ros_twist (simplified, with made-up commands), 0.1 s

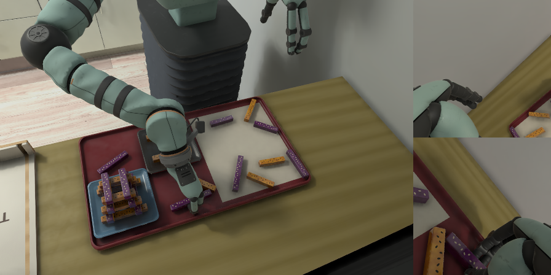R 593 -261 869, 0 0 -100, 100 3 0, 12, tips 13 27 105, 18 51 106, 3 51 105. L 490 -51 1186, 0 0 -100, -100 0 0, 81, tips 13 10 103, 18 -89 104, 3 -89 105. Camera 858 -378 1497, -53 28 -80, 42 91 5

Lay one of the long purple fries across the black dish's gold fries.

right_twist: {linear: {x: 0.000, y: 0.000, z: 0.000}, angular: {x: 0.00, y: 0.00, z: 0.00}}
right_gripper: {position: 0.000}
right_thumb: {thumb_x: 0.000, thumb_y: 0.010, thumb_z: 0.000}
right_index: {index_x: 0.000, index_y: 0.000, index_z: 0.000}
right_middle: {middle_x: 0.000, middle_y: 0.000, middle_z: 0.000}
left_twist: {linear: {x: 0.000, y: 0.000, z: 0.000}, angular: {x: 0.00, y: 0.00, z: 0.00}}
left_gripper: {position: 0.081}
left_thumb: {thumb_x: 0.000, thumb_y: 0.000, thumb_z: 0.000}
left_index: {index_x: 0.000, index_y: 0.000, index_z: 0.000}
left_middle: {middle_x: 0.000, middle_y: 0.000, middle_z: 0.000}
